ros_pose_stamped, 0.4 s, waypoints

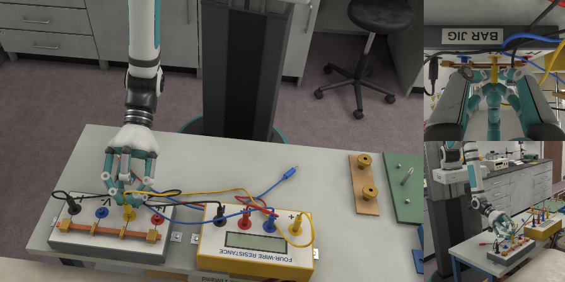R 712 -14 93, 85 19 -49, 25 66 71, 21, tips 0 -26 146, 25 -8 147, 5 6 142, 12 -17 93, -8 -4 142. Base. Camera 1047 287 739, -63 -22 -75, -34 94 1
pose: {position: {x: 0.7116, y: -0.0143, z: 0.0933}, orientation: {x: 0.304, y: 0.807, z: 0.278, w: 0.424}}
gripper: {position: 0.0208}
thumb: {thumb_x: 0.0000, thumb_y: -0.0262, thumb_z: 0.1462}
index: {index_x: 0.0246, index_y: -0.0084, index_z: 0.1467}
middle: {middle_x: 0.0055, middle_y: 0.0056, middle_z: 0.1416}
ring: {ring_x: 0.0121, ring_y: -0.0173, ring_z: 0.0934}
little: {little_x: -0.0076, little_y: -0.0038, little_z: 0.1417}
base: {forward: 0.0000, left: 0.0000, turn_left: 0.000}

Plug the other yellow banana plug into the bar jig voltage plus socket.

pose: {position: {x: 0.7069, y: -0.0156, z: 0.0724}, orientation: {x: 0.305, y: 0.807, z: 0.278, w: 0.422}}
gripper: {position: 0.0221}
thumb: {thumb_x: 0.0000, thumb_y: -0.0264, thumb_z: 0.1462}
index: {index_x: 0.0249, index_y: -0.0086, index_z: 0.1469}
middle: {middle_x: -0.0055, middle_y: -0.0071, middle_z: 0.1295}
ring: {ring_x: 0.0121, ring_y: -0.0174, ring_z: 0.0931}
little: {little_x: 0.0073, little_y: 0.0029, little_z: 0.1299}
base: {forward: -0.0002, left: 0.0000, turn_left: 0.000}
